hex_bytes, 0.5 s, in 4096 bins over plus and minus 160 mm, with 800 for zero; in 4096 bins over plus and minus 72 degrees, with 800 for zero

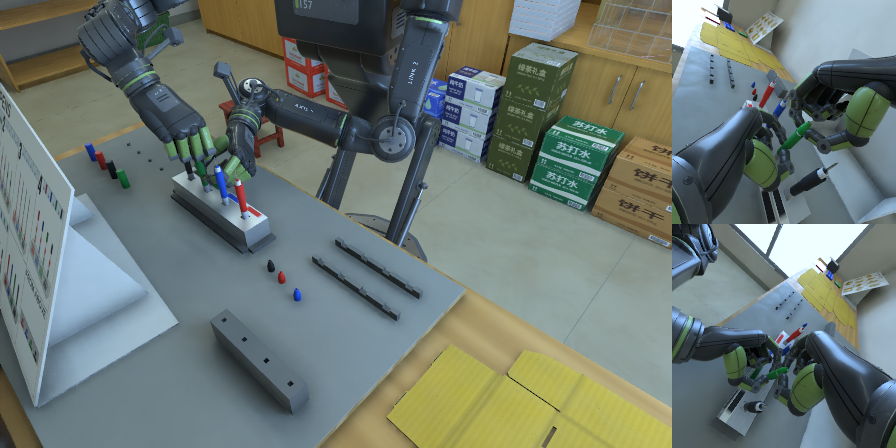R -255 419 650, 2 100 4, 81 1 -58, 1, tips 17 34 106, 19 56 107, 6 44 68, -9 40 61, -21 40 55. L -257 463 651, -71 39 -59, -64 0 77, 0, tips 18 -35 106, 21 -56 108, 6 -46 62, -10 -43 56, -22 -42 50. Base. Camera 1361, -2 66 75, 100 3 0

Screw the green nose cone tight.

8027E3808801802D44FFF7FE8347E07FF7D37E28018087C47F980A7D37FB8107DF8017FC7FF800800800FFD80080080080080A7F2800800800800800800800800800800800800
